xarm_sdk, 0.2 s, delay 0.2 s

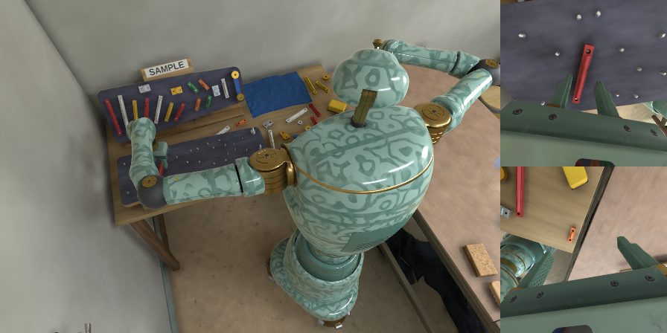R 389 -310 176, 1 1 -100, 56 -83 0, 110. L 405 573 99, 0 0 -100, -35 -94 0, 39. Base. Camera -364 397 1120, 53 -12 -84, -30 -95 -5
right.set_servo_cartesian([388.6, -310.4, 175.5, 180.0, -0.7, 34.2])
right.set_gripper_position(850)
left.set_servo_cartesian([405.2, 573.3, 99.4, -179.8, -0.1, -20.5])
left.set_gripper_position(303)
base.move(0.0, 0.0, 0.0)

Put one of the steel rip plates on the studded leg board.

right.set_servo_cartesian([388.5, -310.5, 175.5, 180.0, -0.7, 34.2])
left.set_servo_cartesian([424.6, 498.5, 123.9, -180.1, -0.1, -28.7])
